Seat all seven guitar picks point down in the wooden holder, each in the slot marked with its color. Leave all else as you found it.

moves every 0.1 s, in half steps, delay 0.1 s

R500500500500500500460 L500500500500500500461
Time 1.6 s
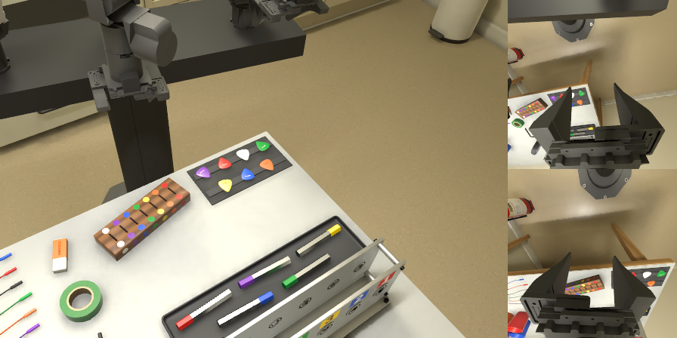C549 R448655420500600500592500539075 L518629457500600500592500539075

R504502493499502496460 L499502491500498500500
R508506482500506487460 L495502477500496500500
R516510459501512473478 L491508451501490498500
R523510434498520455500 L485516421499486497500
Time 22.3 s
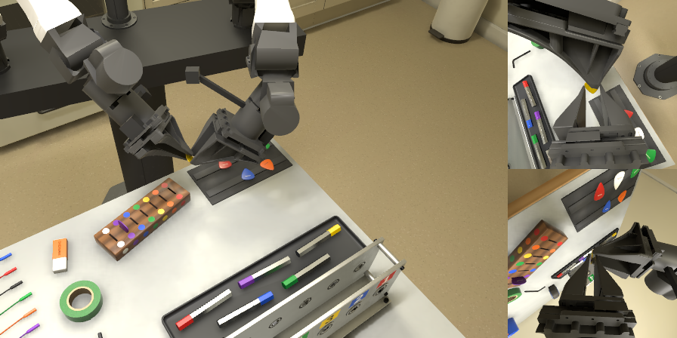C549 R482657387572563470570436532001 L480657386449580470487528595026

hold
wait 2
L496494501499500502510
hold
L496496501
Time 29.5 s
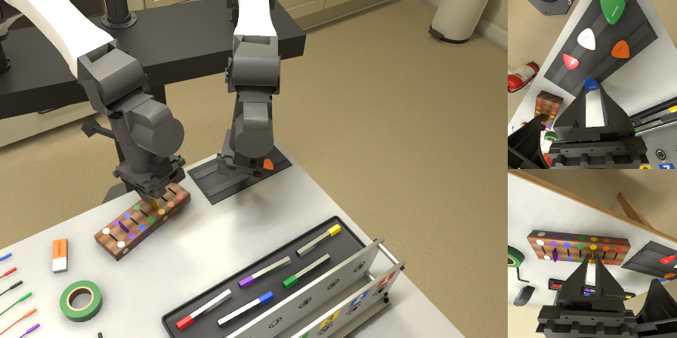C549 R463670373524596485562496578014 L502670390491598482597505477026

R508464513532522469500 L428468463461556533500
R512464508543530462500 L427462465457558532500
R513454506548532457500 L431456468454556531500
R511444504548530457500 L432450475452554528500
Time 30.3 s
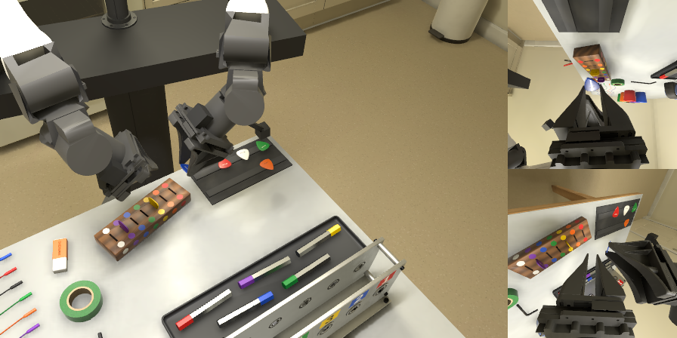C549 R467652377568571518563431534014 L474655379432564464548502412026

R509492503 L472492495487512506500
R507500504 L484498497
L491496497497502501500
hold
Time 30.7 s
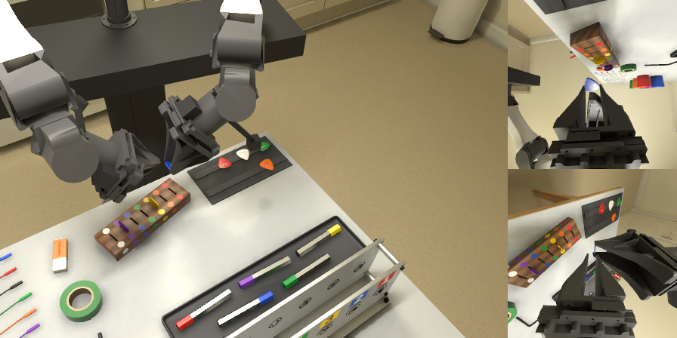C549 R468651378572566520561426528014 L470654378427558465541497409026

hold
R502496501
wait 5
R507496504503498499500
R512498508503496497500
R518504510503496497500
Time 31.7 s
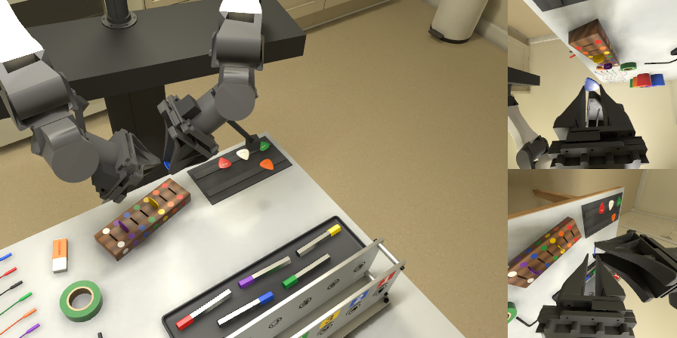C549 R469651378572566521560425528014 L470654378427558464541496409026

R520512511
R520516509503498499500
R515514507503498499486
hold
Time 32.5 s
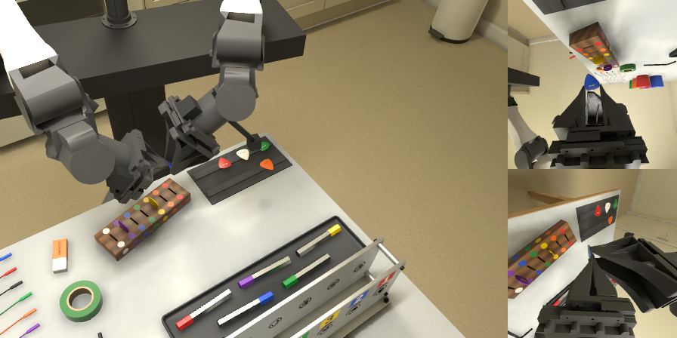C549 R472653380573565523559424528000 L470654378427559464542496409026

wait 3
R500502500
R496496499
R492490497
R485482493
R473478487498502499500 L493502502504498501500
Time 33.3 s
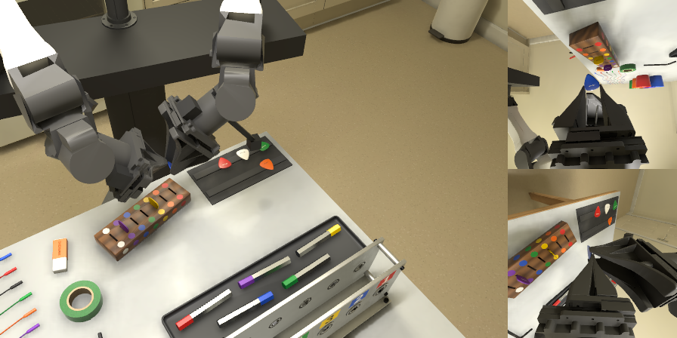C549 R471651379572565523559424528000 L470654378427559464542496409026

R460478482496504501514 L495508502513490500500
R443480483493506502500 L502516507524478498500
R432484488492506504500 L509524510535468495500
R439492492495506502500 L514532513542462495500
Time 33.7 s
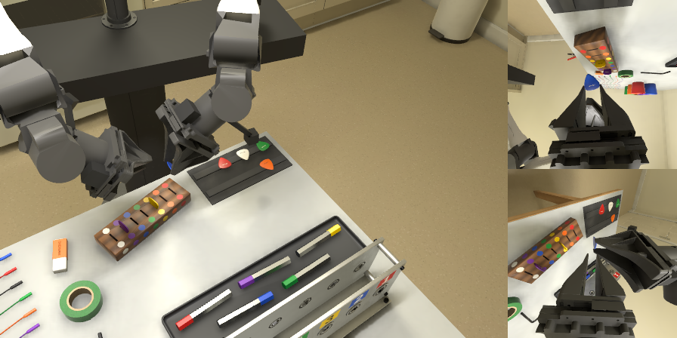C549 R463649376572566519561426528014 L470656379431563464550506414026

R458496494495504502500 L518534517544456494500
R477498499 L520532522545454492500
L519528524543452491500
L518524521539452490500
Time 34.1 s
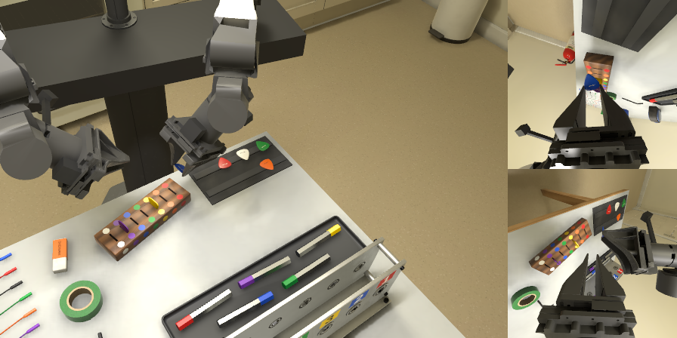C549 R455648376572568516563427528014 L475662383447578467576527441026

L518522523540452488500
L516520520538450488500
L516520520536448487500
L518518521533446484500
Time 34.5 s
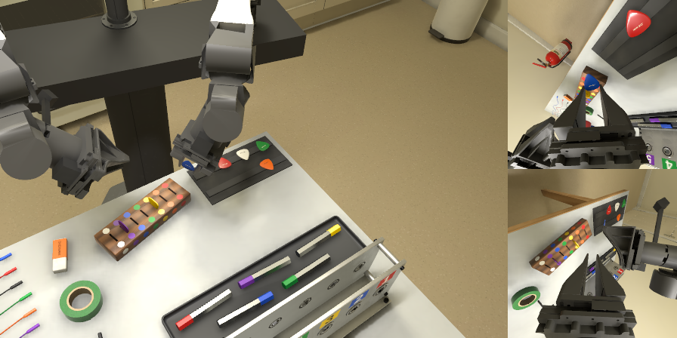C549 R455648376572568516563427528014 L478666387464589473593531478026

L519516519531446483500
R498496499 L518516517527446482500
L519516517525446481500
L521516520524446479500
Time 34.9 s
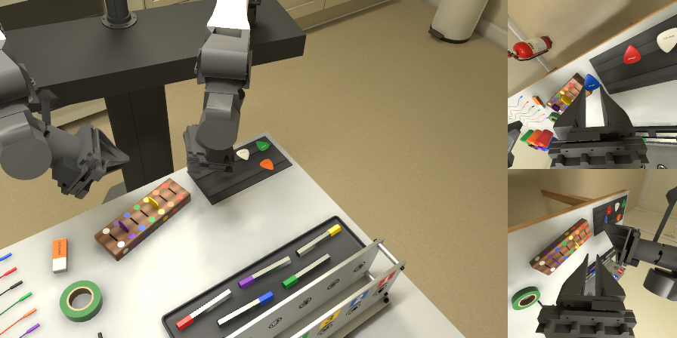C549 R455648376572568517563427528014 L482668391484597482596520518026

L521514518523446476500
L520516515518450477500
L520518515513456479500
L514522513508468484500
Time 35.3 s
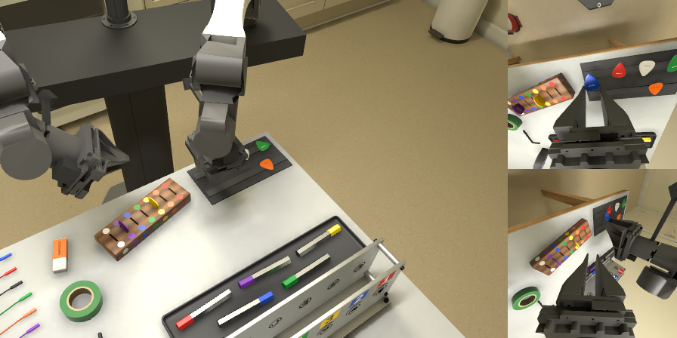C549 R455648376572568517563427528014 L486671394503600492586501551026

L508528509503482491500
L502530505503492497500
L499524502
L495512496498500499500
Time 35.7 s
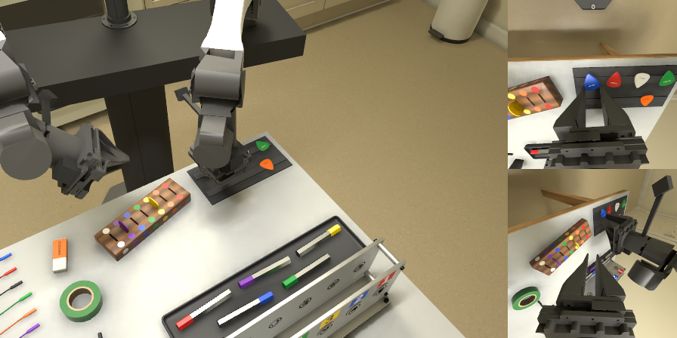C549 R455648376572568517563427528014 L487677395508600495581497558026

L501510498
L500510500
L497512501
L499514502
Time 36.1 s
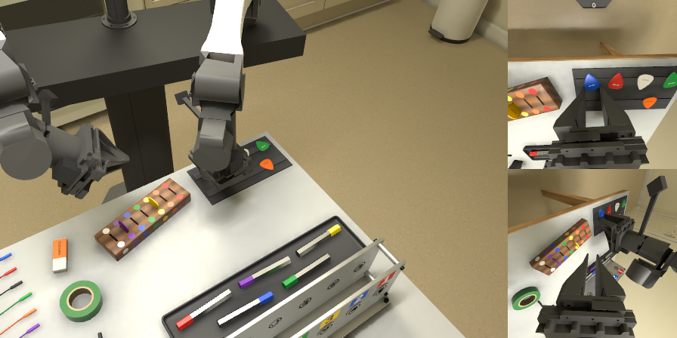C549 R455648376572568517563427528014 L487678395508599494581497558026

L499514504
L497516503
L499516504503500499510
hold
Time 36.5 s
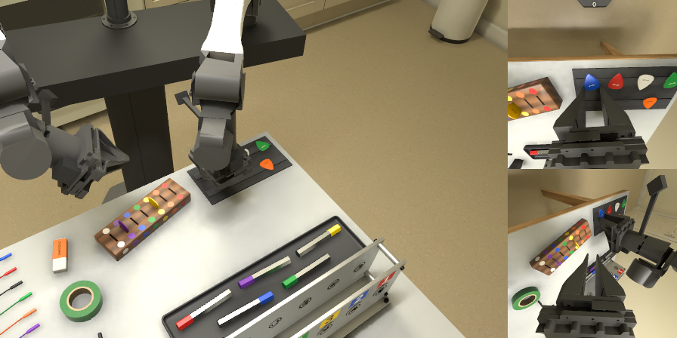C549 R455648376572568517563427528014 L487678395508599493581497558028

hold
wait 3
L497512501
L497500501
L496486499
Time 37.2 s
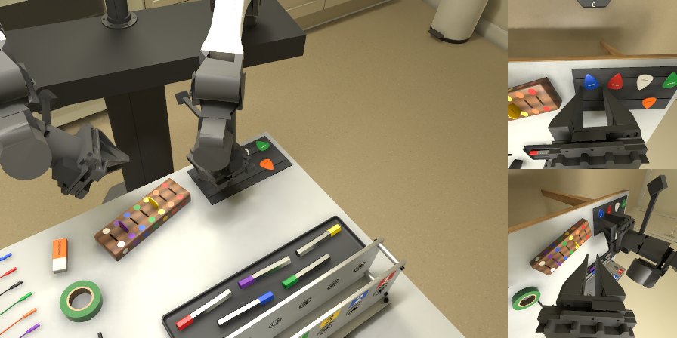C549 R455648376572568517563427528014 L488678395508599494581497558036

L496482499
L498480499
hold
L496496501
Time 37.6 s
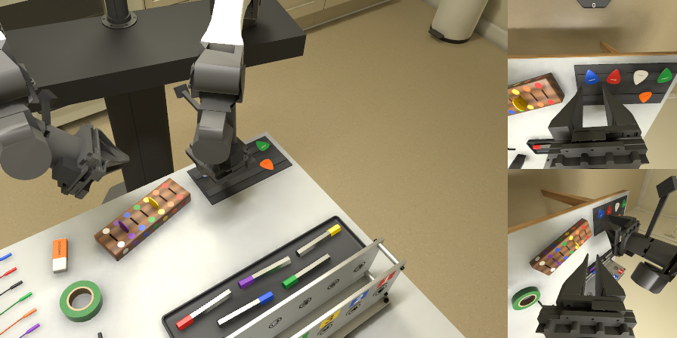C549 R455648376572568517563427528014 L488673395508599494581497558036

hold
hold
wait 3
L496510507502502501500
L492516510503504503500
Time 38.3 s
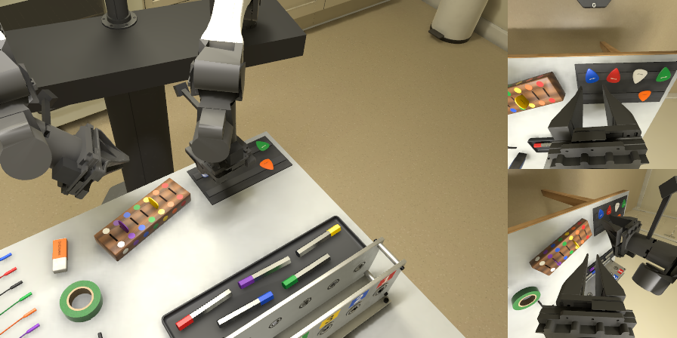C549 R455648376572568517563427528014 L487673395508599493582497558036

L491522514504506506500
L492518510502506505500
L492516504
L496514499
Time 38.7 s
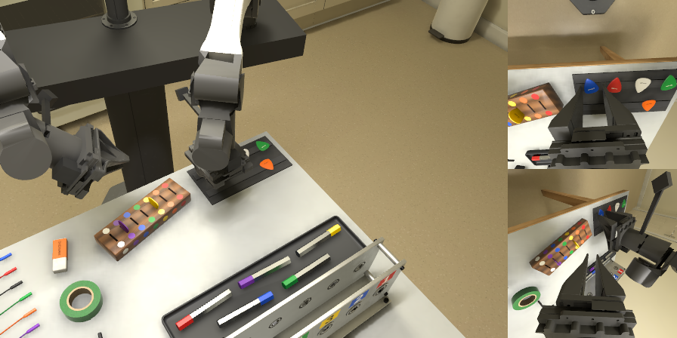C549 R455648376572568517563427528014 L486678397505600497583497555036

L497514497
L497518497497502501497
L497518497
L499520497500502500497
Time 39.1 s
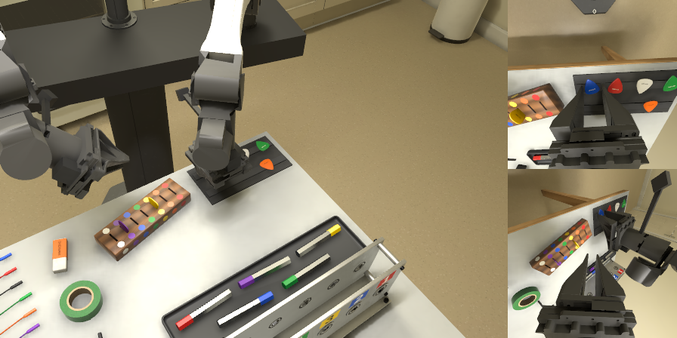C549 R455648376572568517563427528014 L486678397504600496584499555033

hold
L498518499501500498497
hold
L502518501501500498497
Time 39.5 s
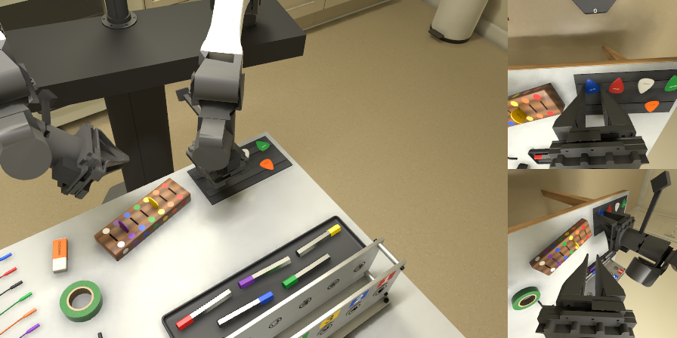C549 R455648376572568517563427528014 L486678397504600495584499555027

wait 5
L500516500
L499502502
L500486500
L500476500
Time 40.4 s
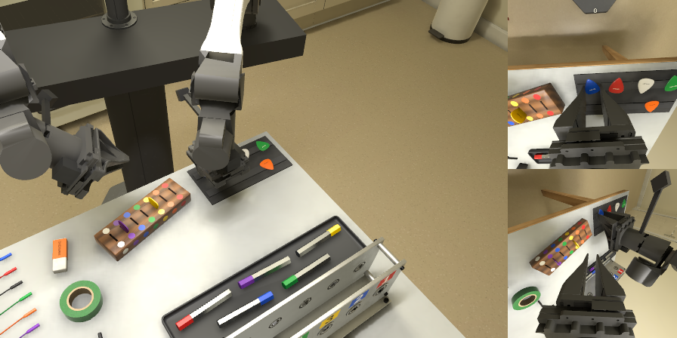C549 R455648376572568517563427528014 L486678397504600496584499555026

L499474496
L499486497
hold
hold
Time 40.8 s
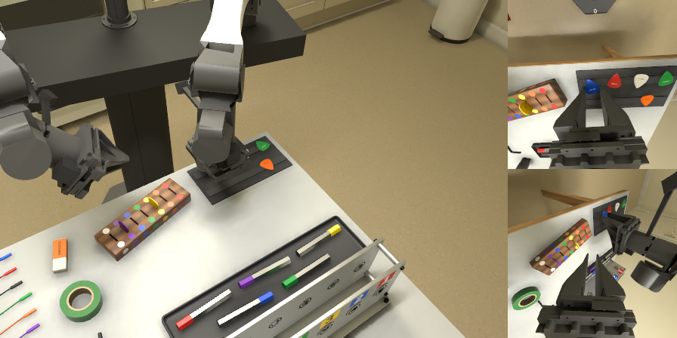C549 R455648376572568517563427528014 L486673397504600495584499555026

hold
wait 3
R516496497 L499494502500502500500
R535498497 L498486499499506502500
R555504500 L489476494496520507500
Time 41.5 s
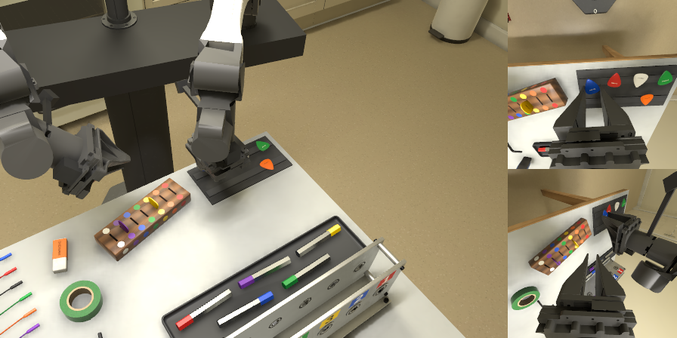C549 R458648376572568516563427528014 L486672397504600495584499554026

R563512507 L485468489489536513500
R552514509 L483472488485552518500
R532512507501500503500 L479474487482564521500
R516508503 L481474481476572521500
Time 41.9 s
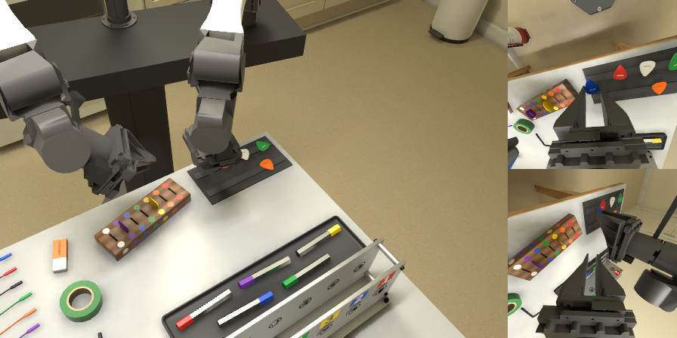C549 R468649377572568516563427528014 L483668394490599488596513524026

L483474475471572522500
L486472474468570519500
L486472472465566516500
L488472473463564515500
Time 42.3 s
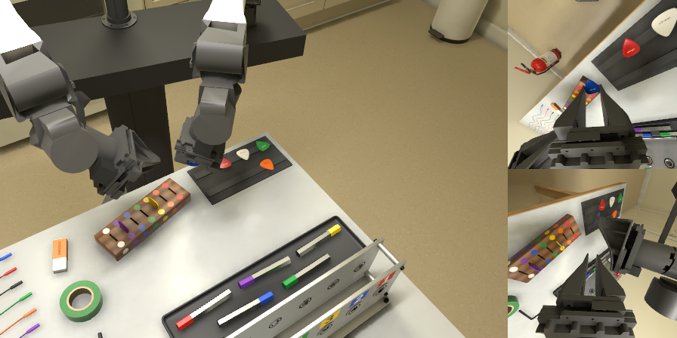C549 R468650377571568516563427528014 L480664390469593479593525473026

L489470471459566514500
L488470468456564510500
L483470469454562510500
L479466468453560507500
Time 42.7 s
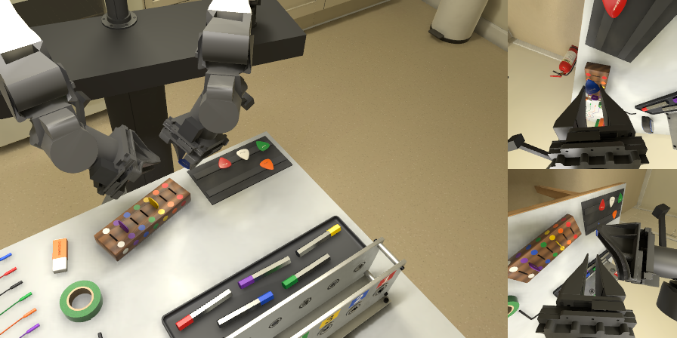C549 R468650377571568516563427528014 L477659384451582472570518431026

L479464468453556507500
L478470471460546505500
L475482479469534504500
L482492485480518502500
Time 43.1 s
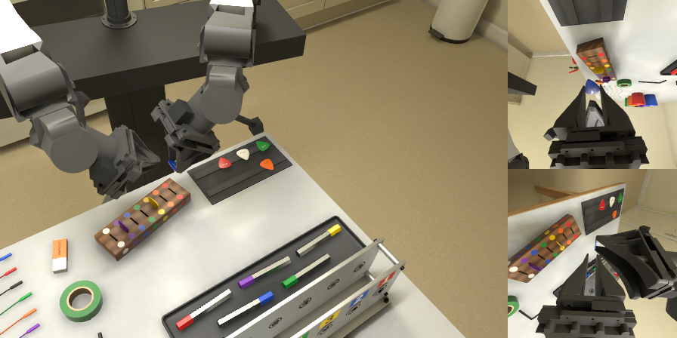C549 R468649377571568516563427528014 L472655379438572469544499410026

L485500493
hold
hold
L496492501497502501500
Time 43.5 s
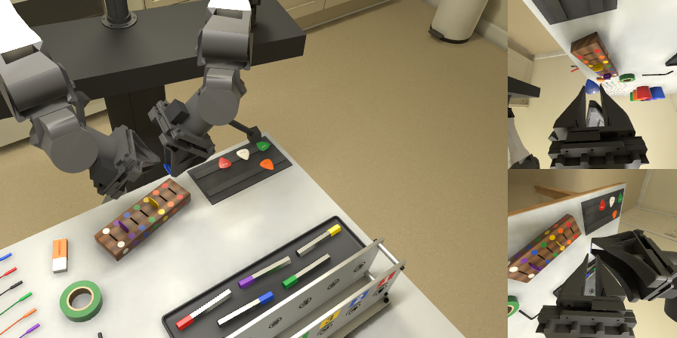C549 R468649377571568516563427528014 L471656378437571468541496409026

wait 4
L496492499
hold
hold
R504508501
R508512503502500501500
R511518506
R513522506503498499500
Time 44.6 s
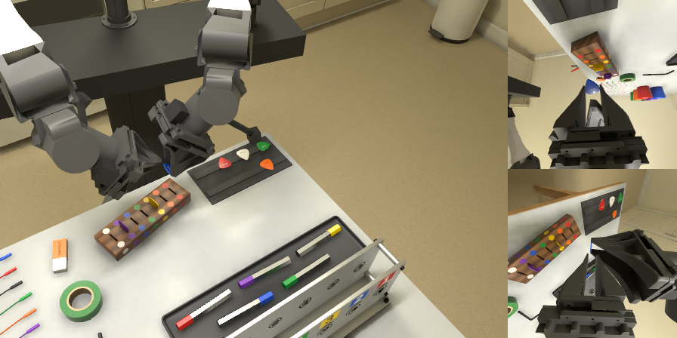C549 R469651377571568517563427528014 L471656378437571469541496409026

R515522507
R513520506502500501500
R510516508
R508514507
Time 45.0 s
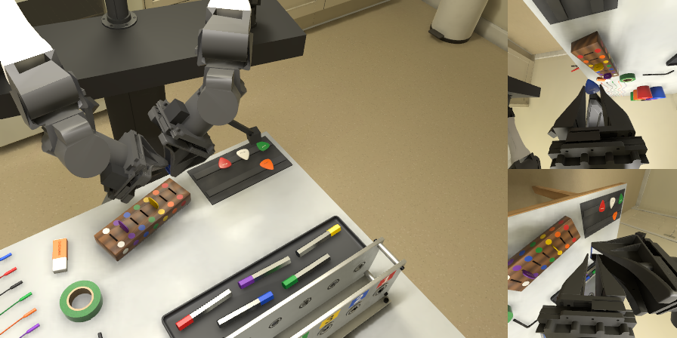C549 R472653378572567517562427528014 L471656378437571469541496409026

hold
hold
hold
R501508503501500503486
hold
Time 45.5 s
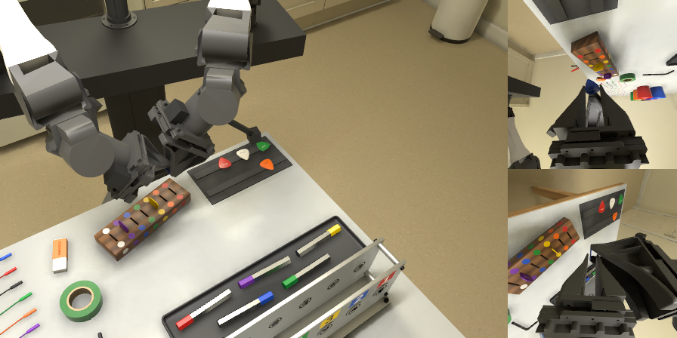C549 R472654379572567517562427528014 L471656378437571469541496409026

hold
R504502501
hold
R505502504501498498500
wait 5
R504504501501500498510
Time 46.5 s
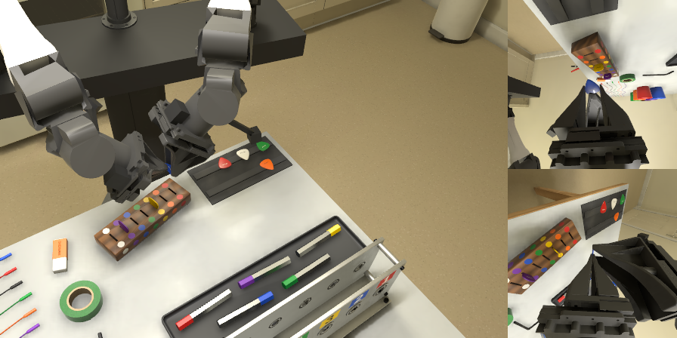C549 R472654379571568517563428528001 L471656378437571469541496409026

hold
R504504506
hold
R502504505
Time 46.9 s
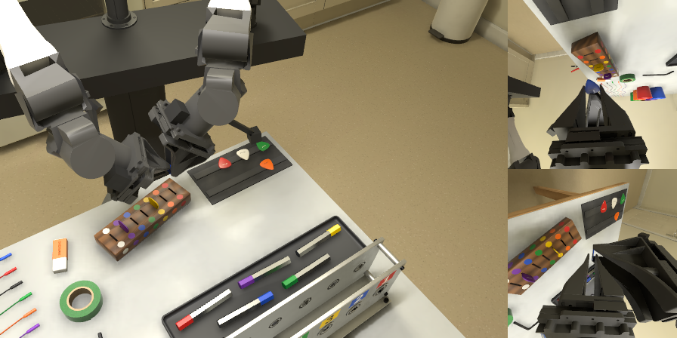C549 R472655379571568517563427528011 L471656378437571469541496409026

R504506506
R504506506
R505504504
hold
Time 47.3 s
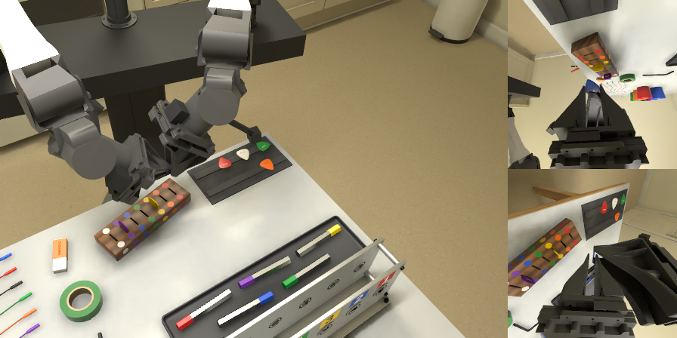C549 R472656379571568517563427528011 L471656378437571469541496409026

hold
R501502503502498501489
hold
hold
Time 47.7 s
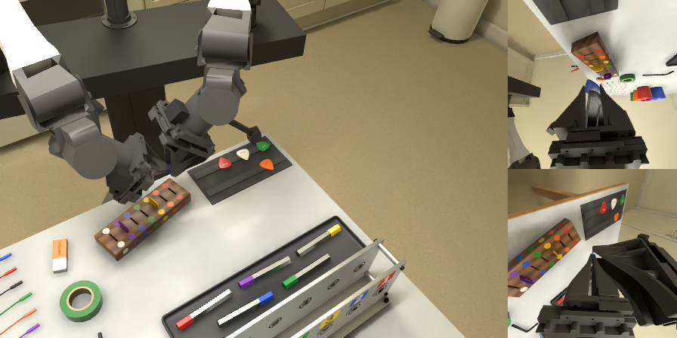C549 R473655379571568517563427528001 L471656378437571469541496409026

hold
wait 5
L494492498497502501510
hold
hold
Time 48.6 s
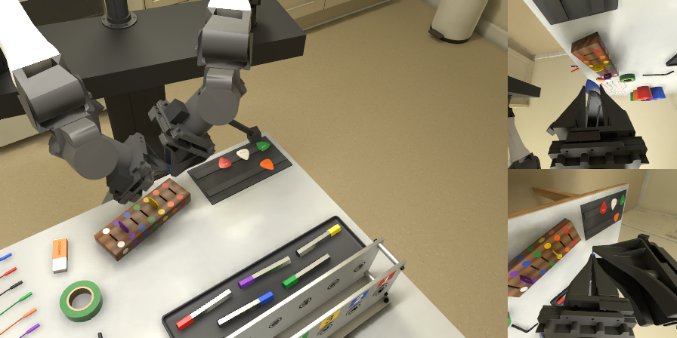C549 R473655379571568517563427528001 L471656378437571469541496409033

hold
L498488499
R498504499500500500500 L506484500
R493506496497500501500 L513482506503496499500
R489510494492496504500 L527482513510490497500
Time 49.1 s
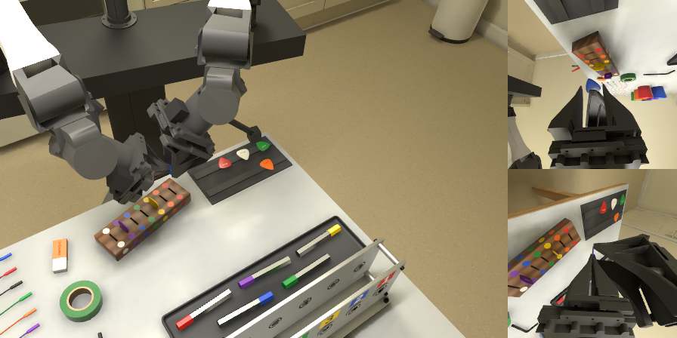C549 R472656378571568517563427528001 L472655379437572469542497409036

R483516488478492509500 L537490521518478496500
R475520479461488516500 L541506529530464493500
R465522467447484524500 L539520534537452489500
R460518461439478530500 L533528539540446488500
